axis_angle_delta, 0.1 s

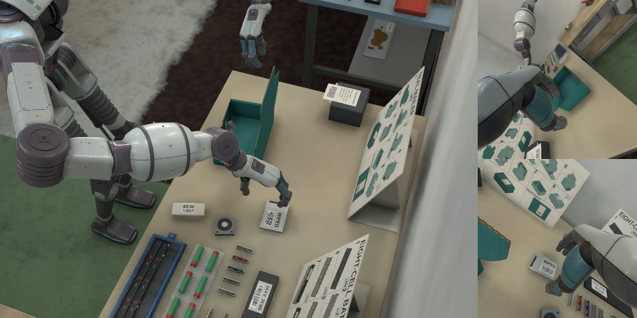R 790 -280 936, 1 -1 -100, 100 8 1, 85, tips 21 5 153, 30 111 155, 6 111 155. L 609 188 1011, 28 -14 -95, 3 99 -14, 57, tips 21 -19 154, 29 -96 155, 6 -96 155. Base. Camera 1093 -1195 2352, -23 57 -79, 94 34 -3

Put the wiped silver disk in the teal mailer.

right position: 0.8 0.2 -0.9; gripper: 8.5; thumb: 0.0 0.0 0.0; index: 0.0 0.0 0.0; middle: 0.0 -0.1 0.0
left position: 0.0 0.0 0.0; gripper: 5.7; thumb: 0.0 0.0 0.0; index: 0.0 0.0 0.0; middle: 0.0 0.0 0.0
base: 0.0 0.0 0.0
